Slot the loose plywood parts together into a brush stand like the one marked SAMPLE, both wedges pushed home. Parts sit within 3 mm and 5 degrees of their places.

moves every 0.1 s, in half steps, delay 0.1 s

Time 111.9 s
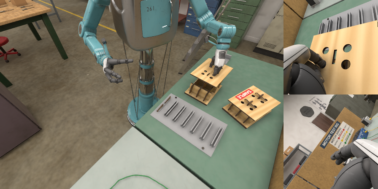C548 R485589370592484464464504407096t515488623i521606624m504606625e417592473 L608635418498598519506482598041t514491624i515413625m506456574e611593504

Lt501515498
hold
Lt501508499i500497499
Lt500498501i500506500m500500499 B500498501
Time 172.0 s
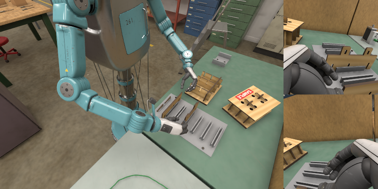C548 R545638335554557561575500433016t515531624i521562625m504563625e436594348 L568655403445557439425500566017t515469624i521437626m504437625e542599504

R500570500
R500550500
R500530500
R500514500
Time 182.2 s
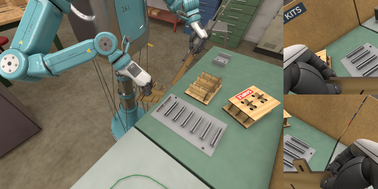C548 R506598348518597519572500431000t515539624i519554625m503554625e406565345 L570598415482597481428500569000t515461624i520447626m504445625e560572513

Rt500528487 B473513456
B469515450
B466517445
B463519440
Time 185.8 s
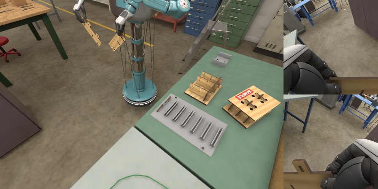C548 R395598532521597484439500421000t514539624i519554625m503554625e380565629 L468598475479597515561500579000t515461624i520447626m504445625e564572496

hold
hold
E495499
E478496
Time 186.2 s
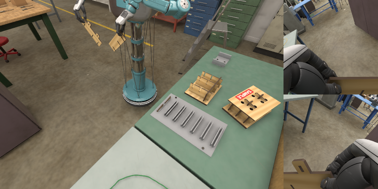C548 R395598532521597484439500421000t514539624i519554625m503554625e380565629 L469598475479597515561500579000t515461624i520447626m504445625e564572496

E452492
E421486
E391481
E367477
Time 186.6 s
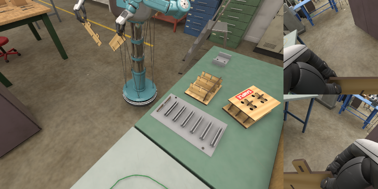C548 R395598532521597484439500421000t514539624i519554625m503554625e380565629 L469598475479597515561500579000t515461624i520447626m504445625e564572496

E350474
E341473
E340472
E348474
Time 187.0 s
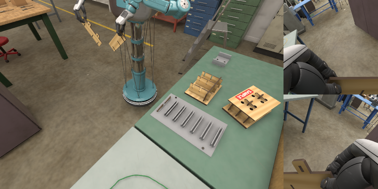C548 R395598532521597484439500421000t514539624i519554625m503554625e380565629 L469598475479597515561500579000t515461624i520447626m504445625e564572496

E365476
Lt505472487m500508496 E388481
E418486
E451491
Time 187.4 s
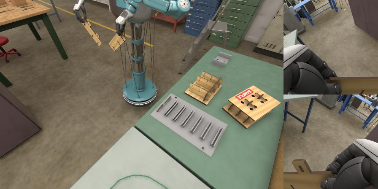C548 R395598532521597484439500421000t514539624i519554625m503554625e380565629 L469598475479597515561500579000t515461624i520447626m504445625e564572496

hold
hold
hold
hold
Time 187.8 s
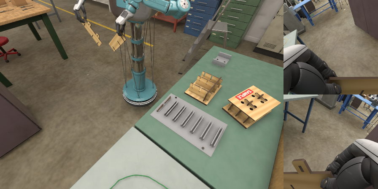C548 R395598532521597484439500421000t514539624i519554625m503554625e380565629 L469598475479597515561500579000t515461624i520447626m504446625e564572496

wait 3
Rt499528487m501493497 E511499
E531497
E559495
Ri500483492m501491496 E588492
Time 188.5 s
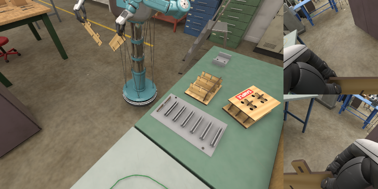C548 R395598532521597484439500421000t513540624i519554625m503555626e380565629 L469598475479597515561500579000t515461624i520447626m504446625e564572496

E615489
Rt502527487i501482491m501490495 E637487
Ri503480491 E654485
Ri501482492m501489495 E664485
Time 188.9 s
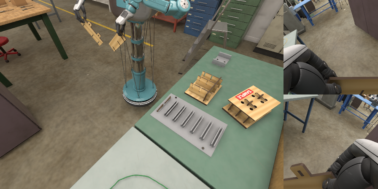C548 R395598532521597484439500421000t511540624i518554625m504556626e380565629 L469598475479597515561500579000t515461624i520447626m504446625e564572496

Rt505527488i498488495m501487494 E667484
Rt507527488i497492497m501486493 E663485
Rt509527488i497495498 E651486
Rt510526488i498490495m500485492 E634487
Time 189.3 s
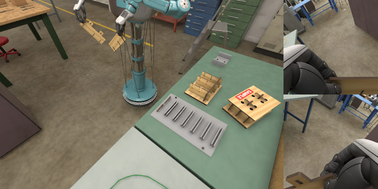C548 R395598532521597484439500421000t508541623i522551625m504558627e380565629 L469598475479597515561500579000t515461624i520447626m504446625e564572496

Rt511525488i498487494 E611489
E583492
Rt511525488i499485493m502487493 E552495
Rt512526488i500484492m502489494
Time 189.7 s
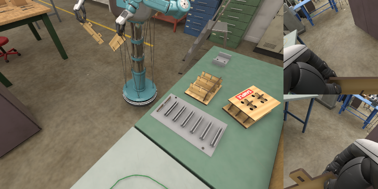C548 R395598532521597484439500421000t508541623i520554625m502557626e380565629 L469598475479597515561500579000t515461624i520447626m504446625e564572496

hold
Rt511526488i497488495m502488494
Ri495491496m502487494
hold
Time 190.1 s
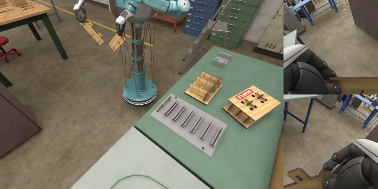C548 R395598532521597484439500421000t511540623i526552625m503557626e380565629 L469598475479597515561500579000t515461624i520447626m504446625e564572496

Rt510526488i496486494m501486493
Ri496484492
R498506496 L502504498
R498514492500498502500t509526488i498482492m501489494 L504512494
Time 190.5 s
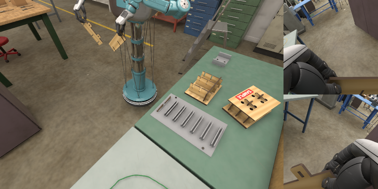C548 R395598532521597484439500421000t513541623i522555626m503556626e380565629 L469598475479597515561500579000t515461624i520447626m504446625e564572496

R493530484502496504500i501479491m501491496 L509526487498498496500
R491546474504496506500t504526488i500480491m501494497 L513540479496496494500
R486560467504496508500t501526487i495482492 L517552473496494494500
R486570465504494508500t501526488i499480491 L520562469496494494500
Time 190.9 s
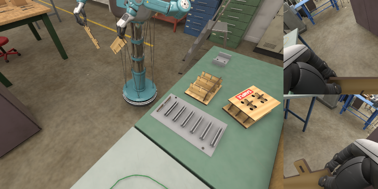C548 R393604529519597486440500420000t520540624i521556626m503553625e381568626 L470603473481597514560500580000t515461624i520447626m504446625e565572497

R484572463504494508500t499524488i503477489m501496498 L522564469496494492500
R484572463504494508500 L522566469496494492500
R484572463505494510500t496523489 L522564467496494494500
R484572463505494510500i499479491 L522566467496494494500
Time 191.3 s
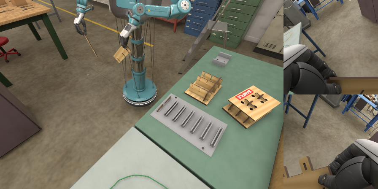C548 R390619521514599491444500417000t522542623i521556626m504551624e385575618 L475617466486598510556500583000t515461624i520447626m504446625e567574500

R484572461504494508500 L522566469496494492500
R484572463504494508500t494524489i498480491m501494497 L520564469494494492500
R484572463505494510500 L522564469494494492500
R484572463505494510500t493524489i499479490 L522564469496494492500
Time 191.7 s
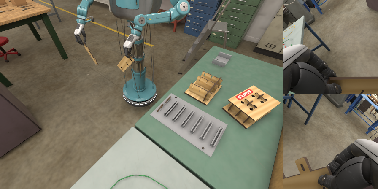C548 R386635513508600495448500415000t522541624i520556626m504552624e389580609 L480631459491599506553500585000t515461624i520447626m504446625e566576502

R486568465504494508500 L522566467496494492500t504472488i498522490
R486562467504494508500 L520564465494496492500
R489548475502496506500t493525488i496483492m500492496 L518560469494496494500e480508501
R493532484500498504500t495526487i496485493m500490495 L519552473496494494500t504472487i497520490
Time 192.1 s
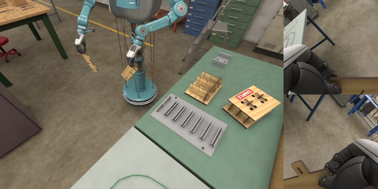C548 R383650505502600499452500412000t519540624i524554626m504554625e394584598 L485645452496600503550499587000t515462625i522448626m504445625e562579504

R498516494500498502500i497483492 L515540481
Rt498525488i500480491m501491496 L509526487498498498500
R498500500i499482492 L504512494
Ri500480491
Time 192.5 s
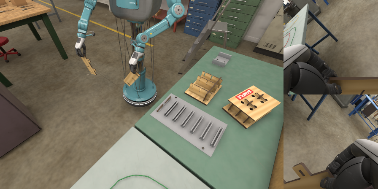C548 R382654503500600500454500411000t515540624i519555625m503555625e395584595 L488654447499600501547500588000t515462624i521447626m504445625e559580504

Ri499481491m501490495
Rt500526488i497486494m501489494
Rt502527488i495491496m501487494
R500502500 L502502500
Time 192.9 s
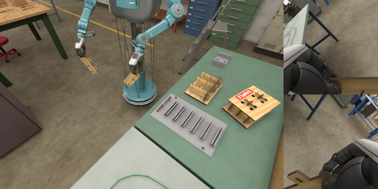C548 R382654503500600500453500412000t512539624i526551624m503557627e395584595 L488654447499600500547500588000t515461624i521447626m504445625e558580504

R500508500t505526488i496489495m501486493e500510498 L500510500e498514504
R500518500t506525489i498485493e504522500 L500518500e496526508
R500526500e506532500 L500526502e497536510
R500532500e508540500 L500532500e496542508
